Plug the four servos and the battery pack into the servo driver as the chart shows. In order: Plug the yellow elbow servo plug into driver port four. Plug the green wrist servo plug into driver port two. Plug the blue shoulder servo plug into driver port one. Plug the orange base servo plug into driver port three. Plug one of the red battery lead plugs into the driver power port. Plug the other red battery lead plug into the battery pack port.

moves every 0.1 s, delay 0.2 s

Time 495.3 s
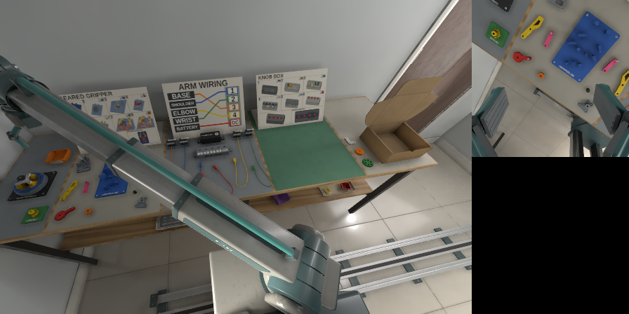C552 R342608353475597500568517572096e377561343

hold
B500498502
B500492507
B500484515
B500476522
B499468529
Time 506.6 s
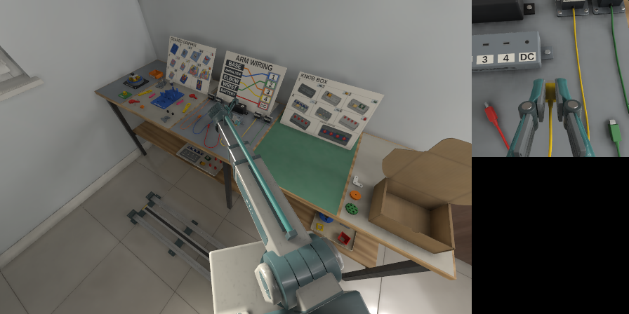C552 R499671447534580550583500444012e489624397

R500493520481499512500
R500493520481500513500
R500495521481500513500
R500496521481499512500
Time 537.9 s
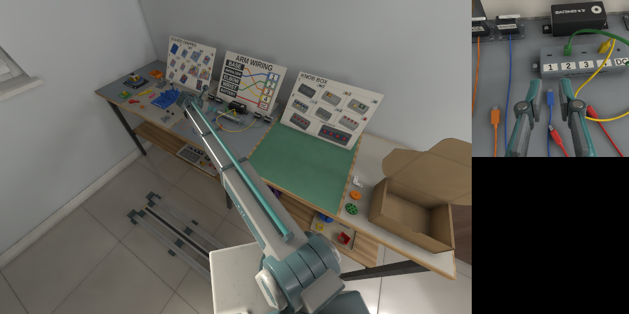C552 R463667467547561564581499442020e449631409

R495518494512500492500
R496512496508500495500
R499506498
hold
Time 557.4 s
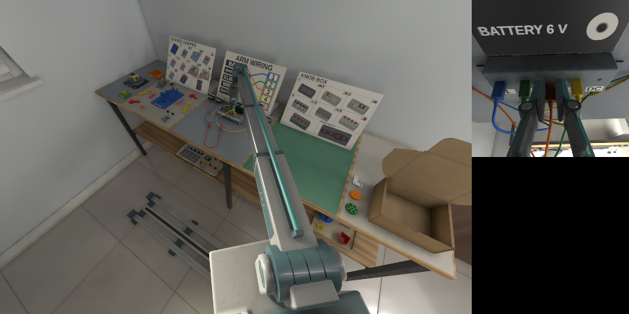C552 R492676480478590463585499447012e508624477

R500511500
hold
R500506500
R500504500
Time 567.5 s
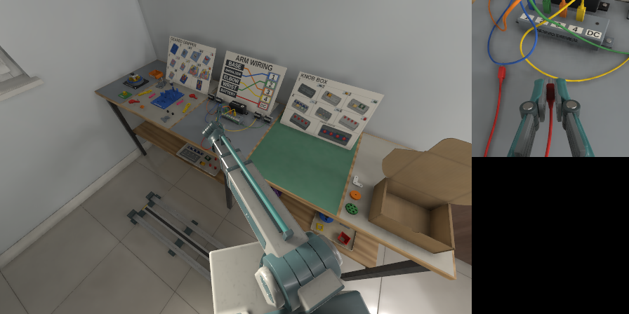C552 R479670438509567574598505484010e484630373

R513483518479506507500
R516488520478506507500
R518490522478505507500
R519492523478505507500
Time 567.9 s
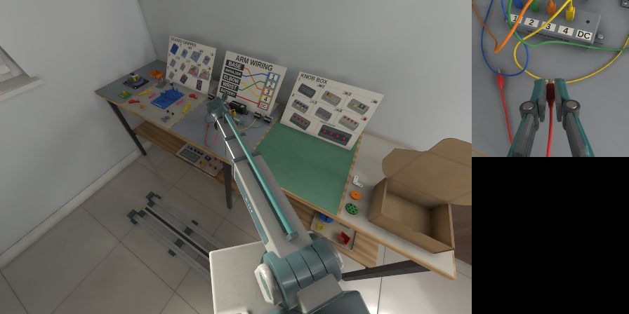C552 R483663444506585553596509474010e488616390

R519493524479506506500
R519494524479506506500
R520495524478506506500
R520498524478506507500
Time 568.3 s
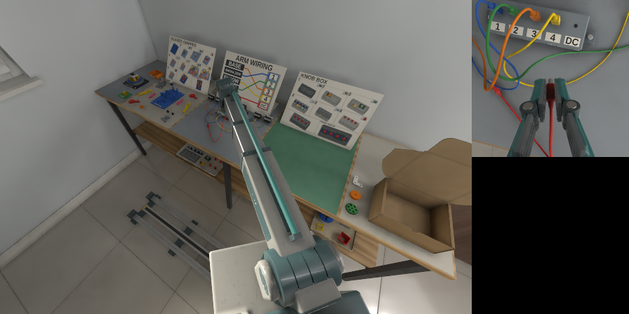C552 R490660452502596528593509465010e496608412

R520499524478506507500
R520500524479506507500
R520501524479506507500
R519505522478505507500
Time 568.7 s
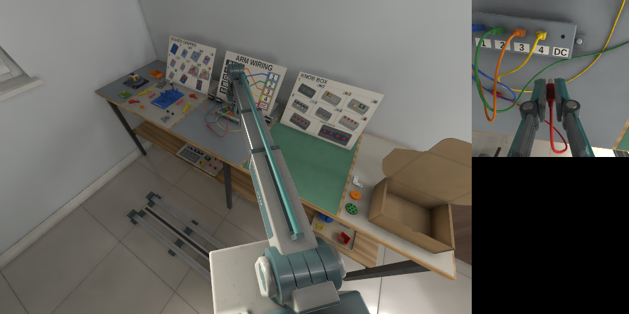C552 R498660461494600501590506456010e505605435

R518510520478505506500
R514517517480505506500
R511522513482505505500
R507524509486504504500
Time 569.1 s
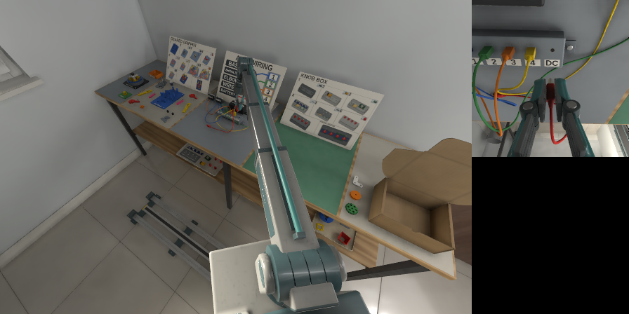C552 R504663468485596475586501449010e515610457

R504522506491503503500
R501516503495501502500
R501510500
R500505500500500500500
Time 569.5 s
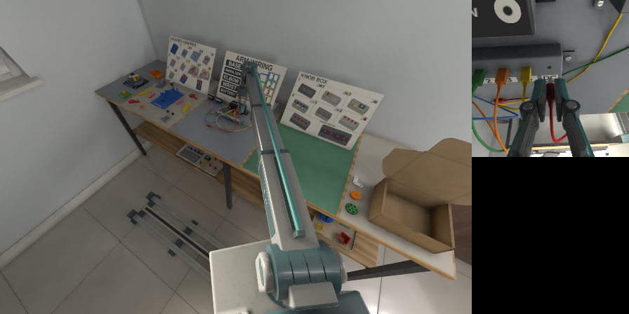C552 R506671471479591463584497446010e520620467

hold
hold
R500500500
hold
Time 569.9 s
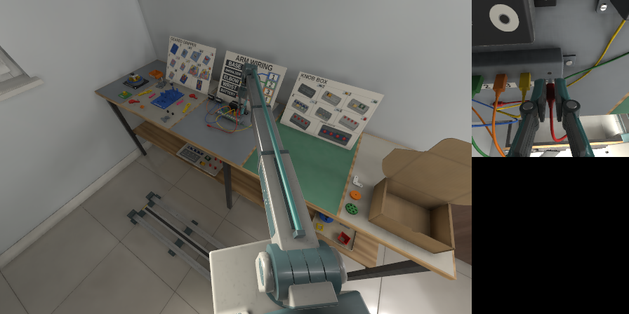C552 R506672471479591463584497446010e520621467

hold
R501501500499500500500
R501503501499500501500
R501505501499500501500
R500506501
R500506500
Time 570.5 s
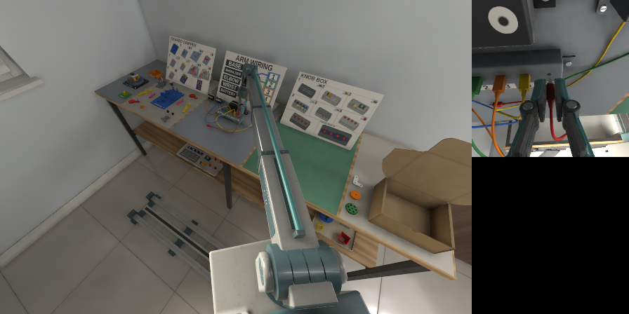C552 R506673471479590462584497446010e520622467

R500506500
R500506500
R501507500
R501508499
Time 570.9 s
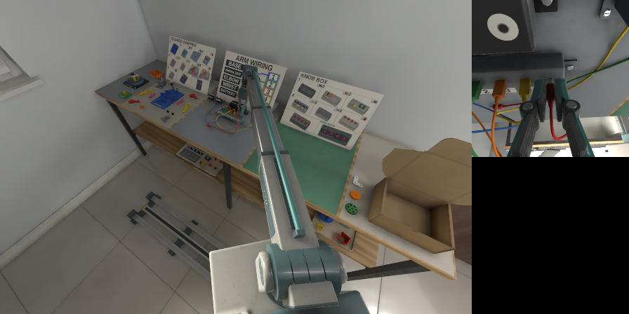C552 R506675471478590462584498446010e520624468

R501509499
R501510499
R501510499
R501510499
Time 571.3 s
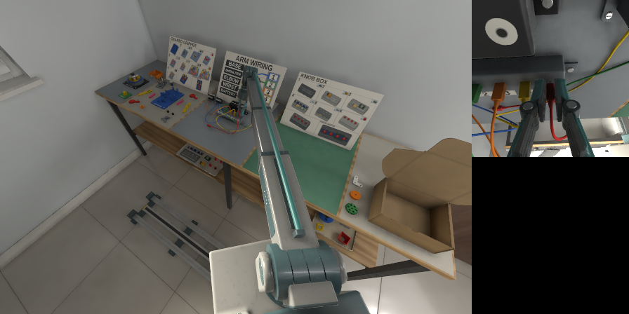C552 R506676471478590462584498446010e521625468

hold
R500504500
R500502500
R501500500
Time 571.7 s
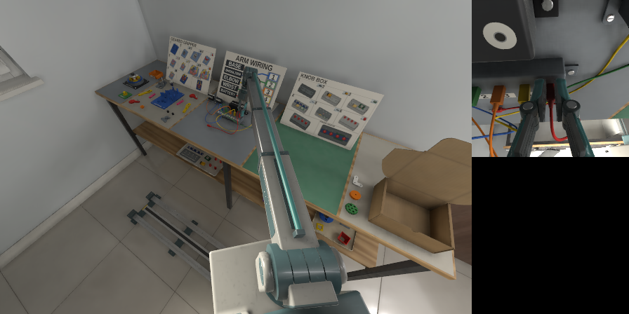C552 R506677471478590462584498446010e521626468

R501499499
R501498499
hold
hold
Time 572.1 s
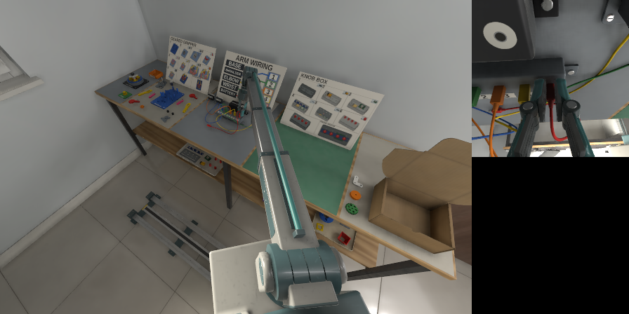C552 R506677471478590462584498446010e520625467

R501498500499500500510
hold
hold
hold
R500500500
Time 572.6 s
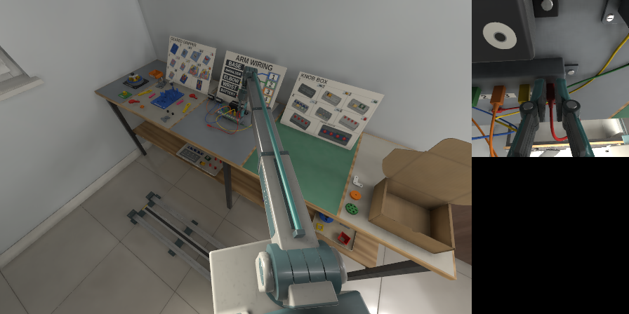C552 R506677471478590462584498446016e521625468

hold
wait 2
R500497502501500500500
R501492504502501500500
R502482506504503500500
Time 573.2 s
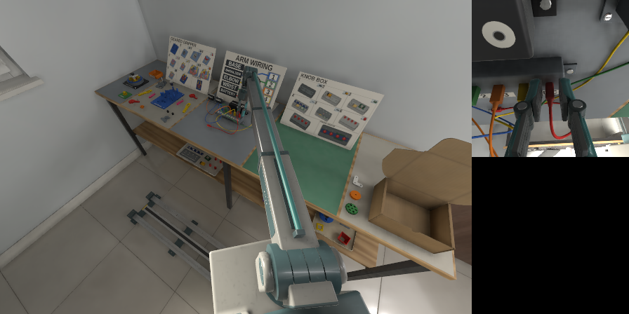C552 R506676471478590462584497446020e521625468

R504473507504508499500
R502466504504518499500
R500464500504528499500
R495469491502538500500
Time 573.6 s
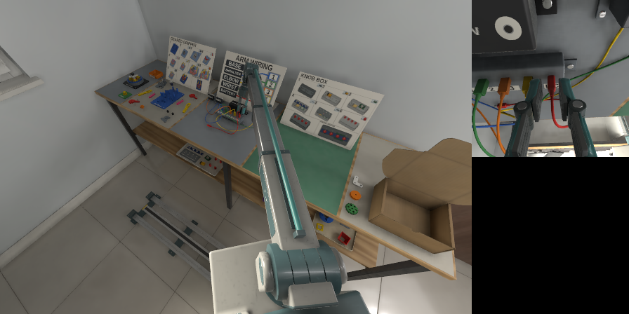C552 R507669473477591467581499441020e523616466

R492477483499546501500
R489488475495550502500
R489495471492550504500
R488499469489550506500
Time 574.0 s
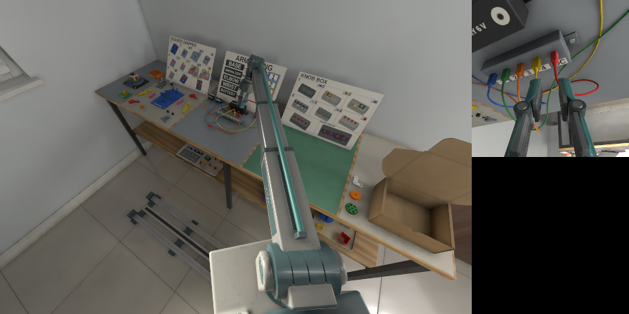C552 R505659469465592483543500410020e527608452

R488500468487549508500
R488501468485549510500
R488501469484548512500
R488501470482547513500
